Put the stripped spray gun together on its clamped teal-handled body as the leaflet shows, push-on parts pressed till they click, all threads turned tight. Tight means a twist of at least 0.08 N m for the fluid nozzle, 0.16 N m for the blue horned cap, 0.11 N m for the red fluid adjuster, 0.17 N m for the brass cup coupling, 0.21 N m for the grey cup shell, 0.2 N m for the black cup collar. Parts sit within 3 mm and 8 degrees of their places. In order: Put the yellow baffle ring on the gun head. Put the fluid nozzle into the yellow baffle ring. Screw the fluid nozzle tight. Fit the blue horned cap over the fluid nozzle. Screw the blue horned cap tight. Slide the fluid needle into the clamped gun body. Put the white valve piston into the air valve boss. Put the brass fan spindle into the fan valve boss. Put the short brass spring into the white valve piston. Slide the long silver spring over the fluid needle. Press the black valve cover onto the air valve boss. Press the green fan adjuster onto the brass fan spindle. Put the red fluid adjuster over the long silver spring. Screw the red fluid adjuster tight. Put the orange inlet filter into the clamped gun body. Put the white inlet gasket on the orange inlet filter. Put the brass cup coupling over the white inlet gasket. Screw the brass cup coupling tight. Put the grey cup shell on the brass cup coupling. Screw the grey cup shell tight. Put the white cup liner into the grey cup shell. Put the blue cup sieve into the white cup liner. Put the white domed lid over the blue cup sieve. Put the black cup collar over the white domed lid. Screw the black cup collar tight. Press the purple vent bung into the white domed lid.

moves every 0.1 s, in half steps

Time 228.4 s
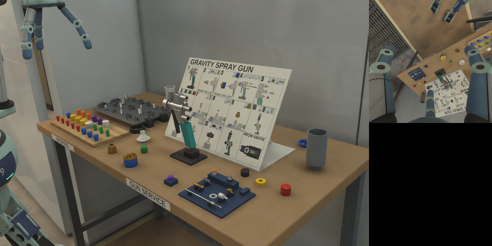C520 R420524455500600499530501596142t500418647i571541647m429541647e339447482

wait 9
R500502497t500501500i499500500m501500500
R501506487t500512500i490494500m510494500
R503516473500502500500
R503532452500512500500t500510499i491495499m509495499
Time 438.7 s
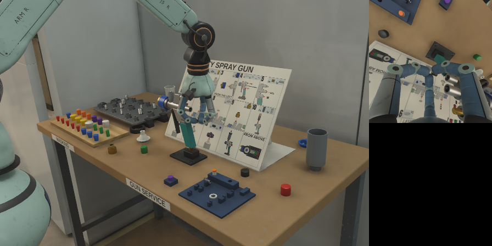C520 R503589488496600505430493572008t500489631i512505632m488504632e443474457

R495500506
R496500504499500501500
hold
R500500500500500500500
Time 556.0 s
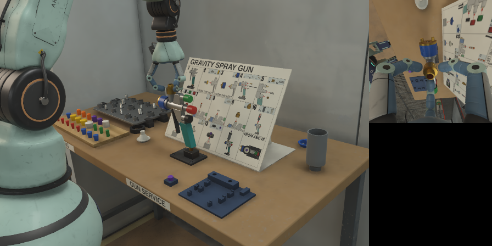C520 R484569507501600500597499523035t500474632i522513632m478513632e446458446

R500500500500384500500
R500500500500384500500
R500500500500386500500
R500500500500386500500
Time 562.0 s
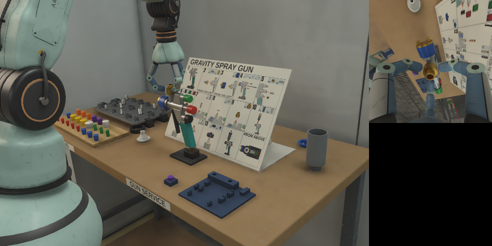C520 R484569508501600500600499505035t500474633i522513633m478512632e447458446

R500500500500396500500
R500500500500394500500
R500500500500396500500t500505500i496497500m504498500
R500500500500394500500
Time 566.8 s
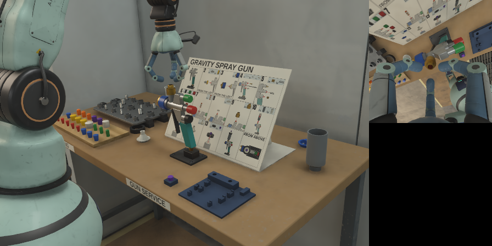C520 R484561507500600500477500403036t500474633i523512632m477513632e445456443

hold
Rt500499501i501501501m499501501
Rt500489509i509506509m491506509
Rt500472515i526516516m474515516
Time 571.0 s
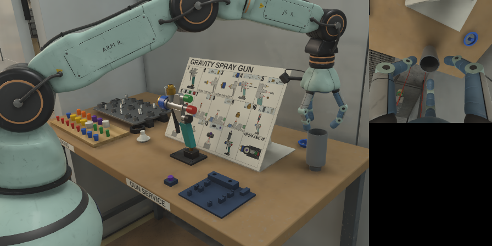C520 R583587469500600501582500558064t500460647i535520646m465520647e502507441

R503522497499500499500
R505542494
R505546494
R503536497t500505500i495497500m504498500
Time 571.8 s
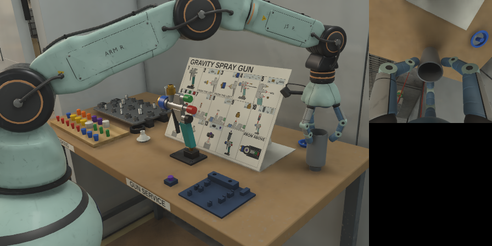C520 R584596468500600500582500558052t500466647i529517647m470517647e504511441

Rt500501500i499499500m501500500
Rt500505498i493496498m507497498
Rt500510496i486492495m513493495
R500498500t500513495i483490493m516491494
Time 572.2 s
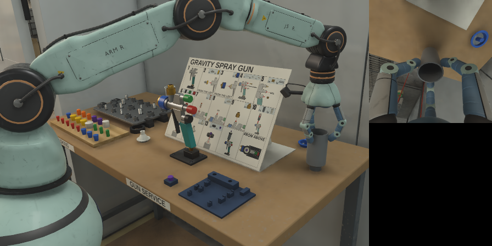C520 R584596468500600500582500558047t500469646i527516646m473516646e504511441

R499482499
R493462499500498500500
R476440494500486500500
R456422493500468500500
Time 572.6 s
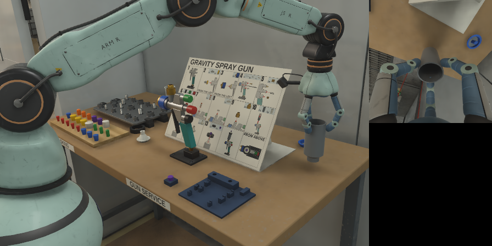C520 R580586467501600500577499564046t500469646i527516646m473515646e501504441

R437410493500440500500
R423408496499416501500
R414412504499406501500
R412418513499402501500
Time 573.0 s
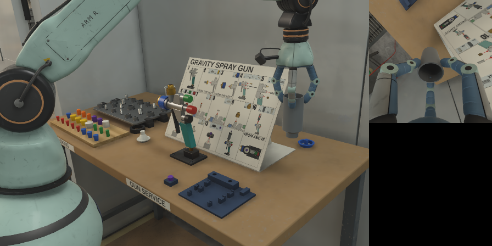C520 R563567467501600500525499597046t500469646i527516646m473515646e487481439

R408424523499400501500
R406430534499398501500
R405436544499398501500
R405442553499400501500
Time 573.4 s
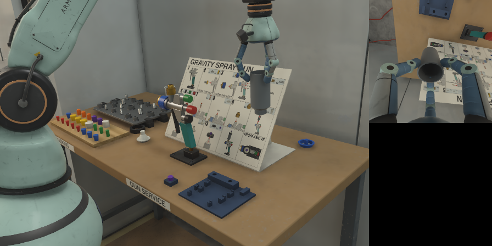C520 R543552474501600500452501587046t500469646i527516646m473515646e469465438

R405448560499400501500
R405454563499402501500
R406460567499402501500
R406464567500404503500
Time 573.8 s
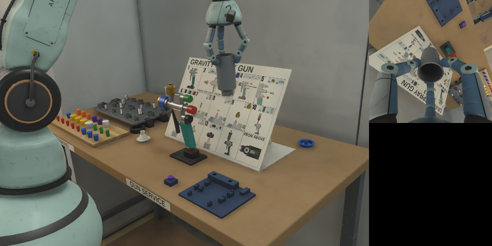C520 R522543488501600500405502531046t500469646i527516646m473515646e455458438

R403468564500404503500
R402470563500404503500
R400472559500402503500i485489493
R404474551501408501500
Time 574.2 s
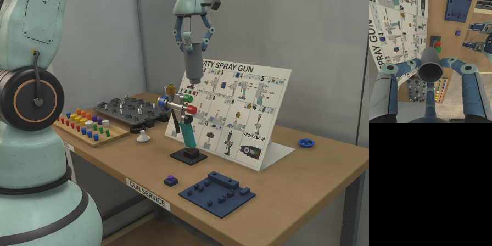C520 R500536501501600500409500459046t500469646i527516646m473515646e446454437

R412478542501424501500
R424484532499446501500
R447494520500472503500
R465502512501490501500
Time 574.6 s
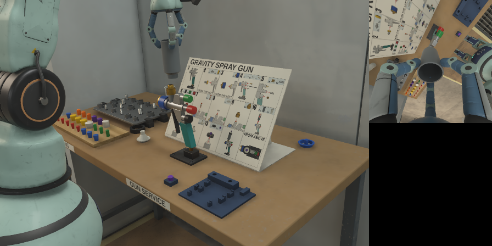C520 R485534507501600500428500431046t500469646i527515646m473515646e440452435

R485508505
R496512502
R501510501
R501506501
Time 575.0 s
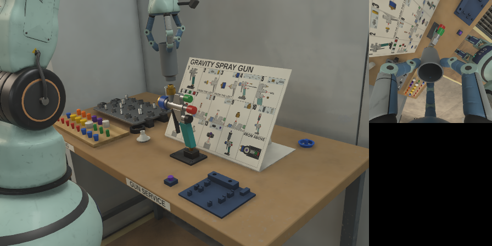C520 R484536507501600500428500431046t500469646i527515646m473515646e440452435

R500502500
hold
hold
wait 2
R500510500499500501500
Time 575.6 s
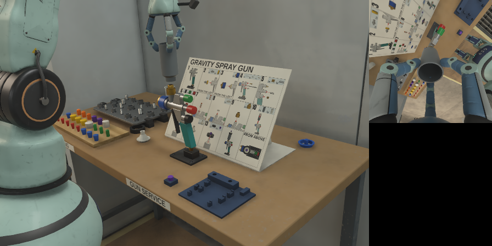C520 R484536507500600500428500431046t500469646i527515646m473515646e440452435

R500518500497500503500
R500518500
R500514500
R500512500
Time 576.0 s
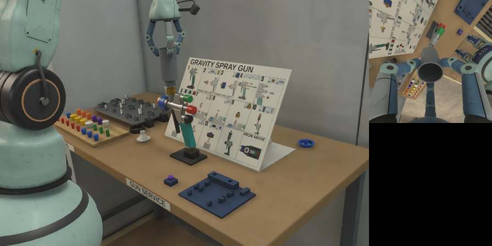C520 R484540507499600499428498431046t500469646i527515646m473515646e441453437

R500512500
hold
hold
R500502500500546500500
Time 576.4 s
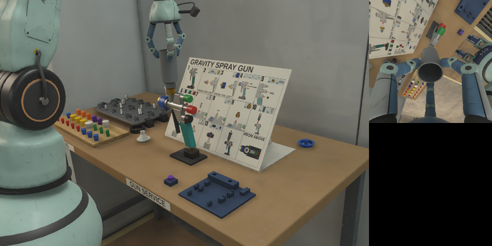C520 R484541507499600499425499434046t500469646i527515646m473515646e441453437

R499502499500592500500
R500502497500608500500
R501502499500610500500t500512497i484491494m513492495
R500502500499608499500
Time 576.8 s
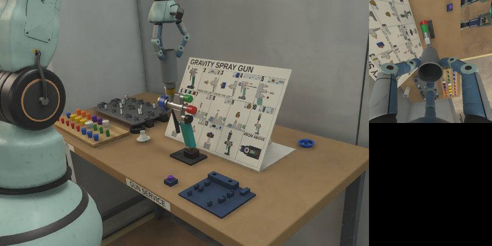C520 R484541507499600500400499509046t500469646i527515646m473515646e441453437

R499502499499610499500
R499502499500608500500
R500502500500610500500
R500502500500610500500
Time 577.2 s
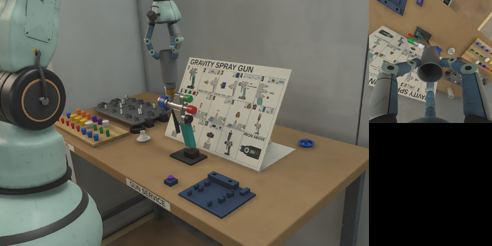C520 R484541507500600501440500580046t500469646i526515646m473515646e440452436

R500502500500610500500
R499502499500608500500
R499502499500608500500
R500502500500610500500
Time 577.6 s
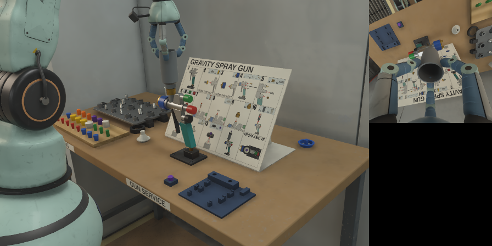C520 R484541508501600501518499598046t500469646i526516646m473516646e440452436

R500502500500610500500
R500502500500608500500
R500502500500610500500
R500502500500610500500
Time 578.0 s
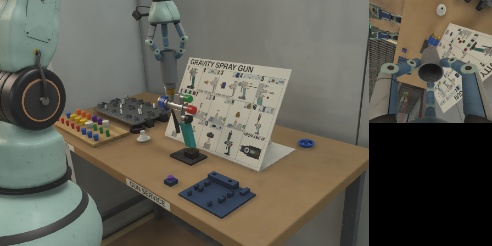C520 R484541508502600500585499553046t500469646i527516646m473516646e440453437

R500502500500610500500
R500502500500610500500
R500502500500610500500
R501502499499610499500
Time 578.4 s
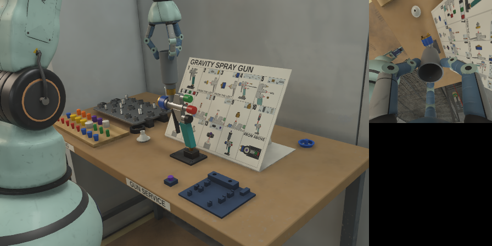C520 R484542508501600499597499474046t500469646i527515646m473515646e441453437

R501502499499612499500
R500502500500610500500
R500502500500608500500
R500502497499608499500
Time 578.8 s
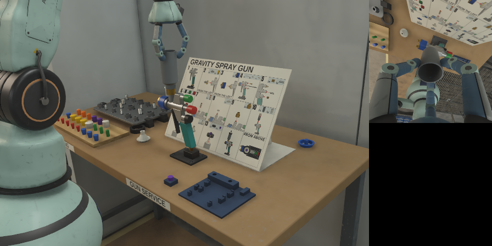C520 R484542507500600498546498411046t500469646i527515646m473515646e441453438

R499504499499612499500t500509497i488493495m510493496
R500504500500612500500t500503499i496498499m504498499
R501502499500592500500t500499500i501501500m499501500
R500502500500516500500t500497500i502502500m497502500
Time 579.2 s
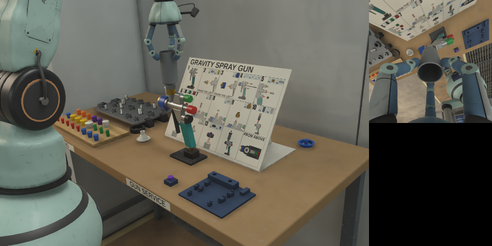C520 R484542507499600499478499403049t500467646i528516646m472516646e441453438

R500502500500436500500t500495500i504503500m496502500
R500500500500396500500t500494500i505503500m495503500
R500496500501388499500t500496500
R499496501503388500500
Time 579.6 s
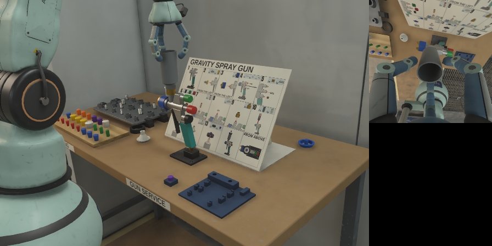C520 R484542507500600499551499414060t500461646i533519646m467519646e441453437

R499498499501390501500t500505500i496498500m504498500
R500500500501392501500t500505500i496498500m504498500
R500500500501398501500t500505500i496498500
R500500500500438500500t500505500i497498500m503498500
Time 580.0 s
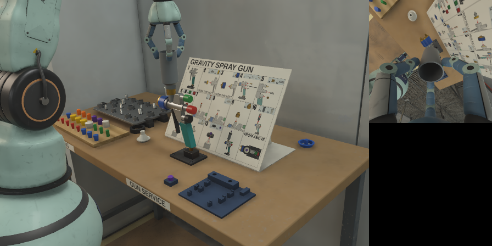C520 R484542507500600500596500472052t500467646i529518646m470517646e441453437

R500498500500476500500i497498500m503498500
Rt500501500i500499500m500500501
R500500500t500505498i494495498m505497498
R500500500500508500500t500510497i488492496m512493496
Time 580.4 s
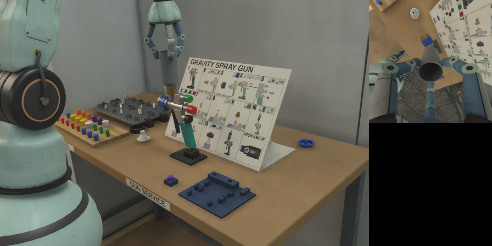C520 R484542507500600499597500476048t500469646i528517646m473516646e441453437

R500500500500544500500t500512496i485490494m515492494
R500500500500582500500m512493495
R500500500500600500500i486492495m511493496
R500500500499602499500m509492496
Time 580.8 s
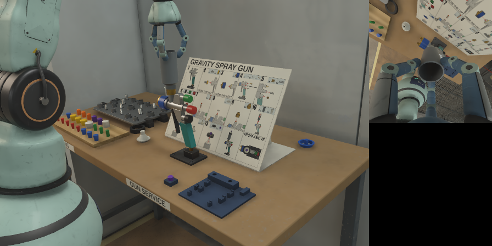C520 R484542507500600500567500425046t500469646i529514646m476517645e441453437

R501500501499604499500t500510497i485495495m508491497
R501500501500606500500i484497495m506490497
R500498500500606500500i484500496m505485497
R499498499499598499500i484502496m504482496
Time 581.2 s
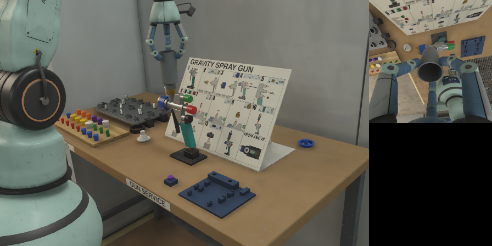C520 R484542507500600499495499400046t500469646i528512646m475520646e441453437

R499500499499560499500i484503496
R500500500500522500500
R499500499i483504496
hold
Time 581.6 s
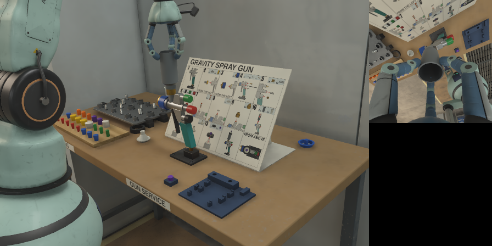C520 R484541508500600499478499403046t500469646i529512646m473516646e441453437

Rt500508498i489500497m508492497
R499500499500504500500t500503499i496501499m502497499
Rt500499500i502498500m499501500
R499500499500504500500t500497500i504499500m497502500
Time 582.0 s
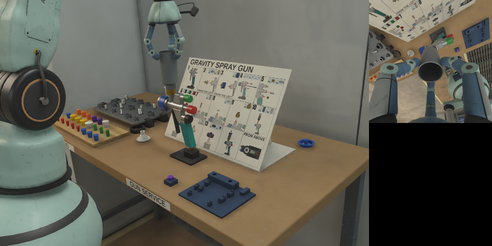C520 R484541507500600499476499403049t500467647i530514646m472517646e441453437

Rt500496500i505500500m495502500
Rt500494500i505503500m495502500
Ri502504501
R501498501t500498500i500504501
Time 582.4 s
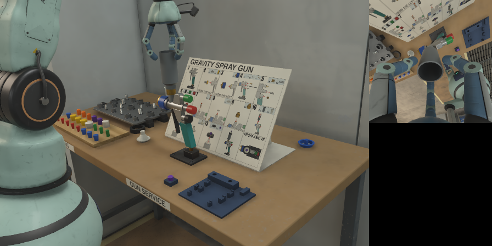C520 R484541507500600499475499403060t500461647i534517646m467519646e441453437

R501482501
R499466501t500499500i501502500m498501501
R499462507i501502500
R500464518500496500500
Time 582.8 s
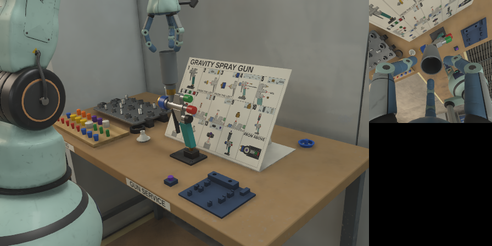C520 R484534509500600500475500403063t500460647i534519647m466520647e440452436

R503474545500478500500m499500500
R505488573500456500500
R503516596500436500500
R501544608500428500500
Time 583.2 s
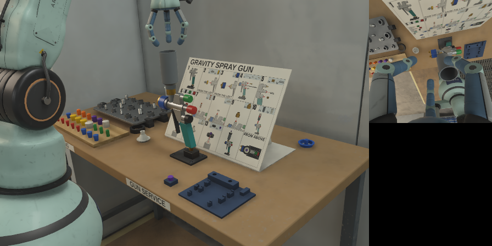C520 R484535526500600499512499401064t500460647i534520647m465520647e444457447

R500558609501438501500
R499558601501456501500
R499544579503476500500
R499526555
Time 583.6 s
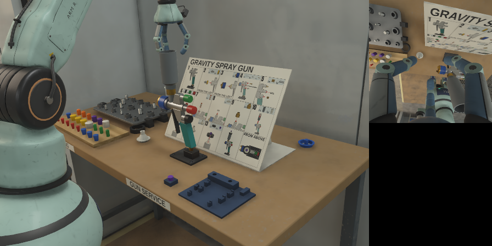C520 R484545545500600499539499408064t500460647i534520647m465520647e449470466

R499510528
hold
hold
hold
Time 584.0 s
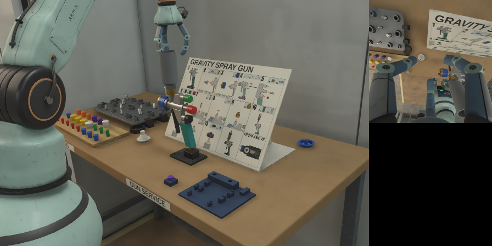C520 R484546547500600500539500408064t500460647i534520647m465520647e450473468

B501501500
B503505500
B506510500
B510516500
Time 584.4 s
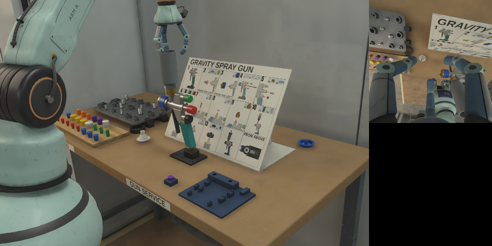C520 R483546550500600500539500408064t500460647i534520647m465520647e449473471

B513520500
B515524500
B518528500
B520531500
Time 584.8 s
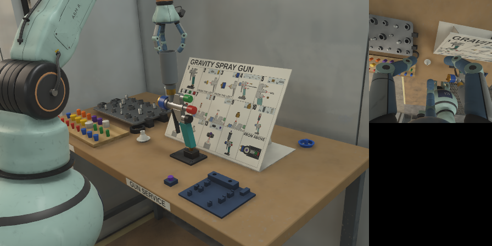C520 R480546563500600500539500408064t500460647i534520647m465520647e447473482

B521534500
B522536500
R500500500 B523536499
B523536499
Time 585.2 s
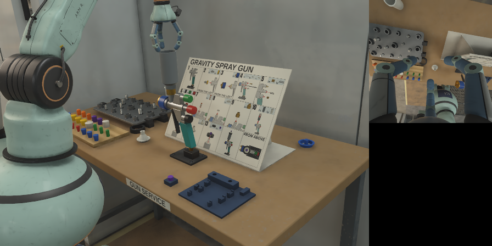C520 R477546582500600500539500408064t500460647i534520647m465520647e443473500

B523536500
B522535500
B520531500
B518528500
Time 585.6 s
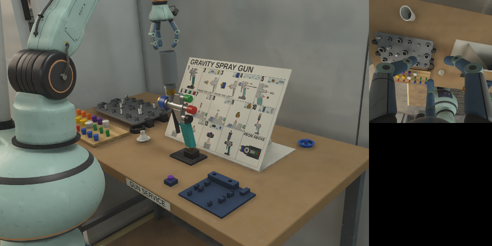C520 R473546599500600500539500408064t500460647i534520647m465520647e440473518

B516525500
B514522500
B511517500
B508512500
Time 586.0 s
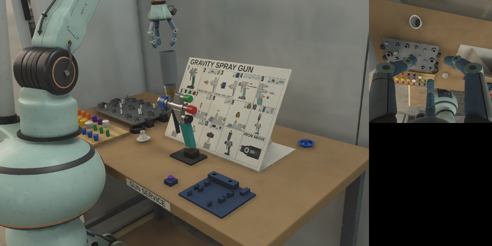C520 R471546610500600500539500408064t500460647i534520647m465520647e437473529

B504507500
hold
hold
hold
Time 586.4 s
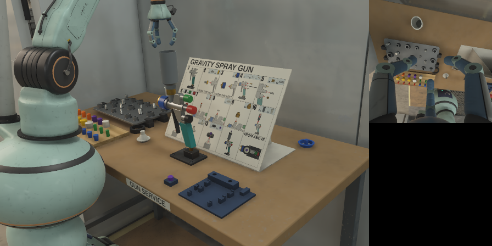C520 R471546610500600500539500408064t500460647i534520647m465520647e437473531

hold
hold
hold
hold
